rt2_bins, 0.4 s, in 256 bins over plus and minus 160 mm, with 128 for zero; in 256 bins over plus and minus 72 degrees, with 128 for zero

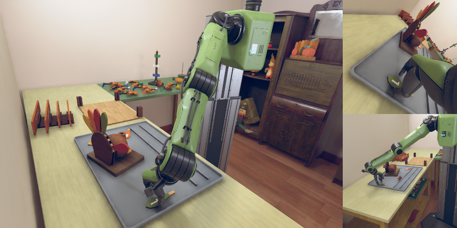R 403 -517 27, -4 13 -99, -95 -30 0, 25, tips 15 19 124, 15 75 126, 6 44 74, -10 40 66. Base. Camera 849 -650 495, -87 33 -37, 33 94 6

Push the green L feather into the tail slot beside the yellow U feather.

0 130 123 128 123 126 128 188 128 128 128 128 128 128 128 128 128 128 128 128 128 128 128
